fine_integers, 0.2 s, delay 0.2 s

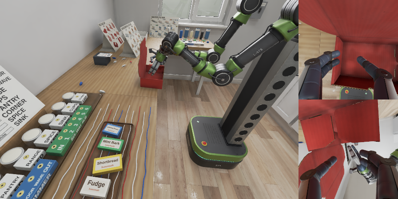R 643 -102 104, 22 96 -19, -97 23 6, 55, tips 0 -37 146, 12 35 147, -12 35 147. L 670 65 104, 43 10 -90, -6 -99 -13, 41, tips 0 30 146, 12 -28 147, -12 -28 147. Base. Camera 637 887 506, 4 -79 -62, -100 -8 4
64271,-10216,10371,-11232,14996,10063,5521,0,-3696,14559,1152,3536,14651,-1151,3535,14656,66985,6513,10440,-29468,1314,-6662,4122,0,3011,14639,1152,-2813,14689,-1152,-2829,14686,0,0,0

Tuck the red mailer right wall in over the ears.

61320,-13932,10384,-4976,18031,11867,5529,0,-3704,14548,1151,3572,14654,-1152,3514,14660,68015,3511,2914,-29175,1378,-6841,4050,0,2954,14607,1151,-2803,14695,-1152,-2819,14624,3,-17,-1
